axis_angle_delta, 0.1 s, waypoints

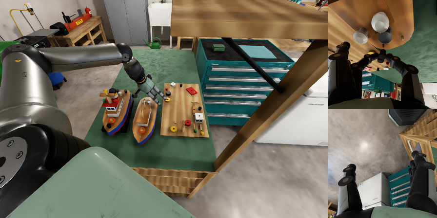R 379 -395 1134, 0 1 -100, 0 100 1, 126, tips 0 -75 145, 23 74 147, 0 74 147, -23 74 147. L 566 415 944, 37 -11 -92, 18 98 -4, 15, tips 0 17 144, 23 -79 145, 0 -15 146, -23 -87 141. Base. Head 33 48. Camera 120 43 1465, 56 36 -75, 54 -84 0

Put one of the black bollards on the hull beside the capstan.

right position: 0.0 -0.1 0.0; rotation: -0.94 0.25 -0.23 0.4
left position: 0.0 0.0 -0.2; gripper: 0.1; thumb: 0.0 -0.6 -0.2; index: 0.0 0.0 0.0; middle: 0.0 0.9 -0.4; ring: 0.0 0.0 0.0
base: 0.0 0.0 0.0
